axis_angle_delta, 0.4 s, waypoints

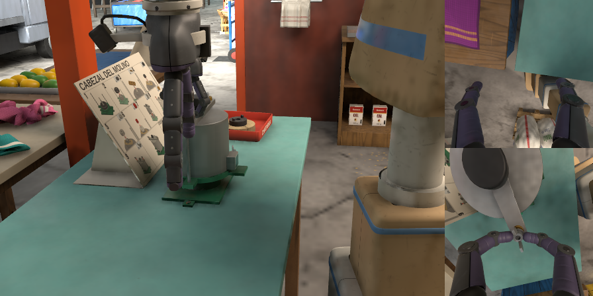R 444 -169 206, 0 0 -100, -84 55 0, 14, tips 0 -17 131, 0 14 131. L 392 339 328, 0 0 -100, 0 -100 0, 126, tips 0 75 146, 0 -74 147. Base. Camera 327 846 522, 4 -93 -36, -100 -3 -3

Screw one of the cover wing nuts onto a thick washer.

right position: 0.1 0.0 0.4; gripper: 3.4; thumb: 0.0 -0.8 -0.1; index: 0.0 1.1 0.0
left position: 0.0 0.0 0.0; rotation: 1.00 -0.03 -0.01 0.1
base: 0.0 0.0 0.0
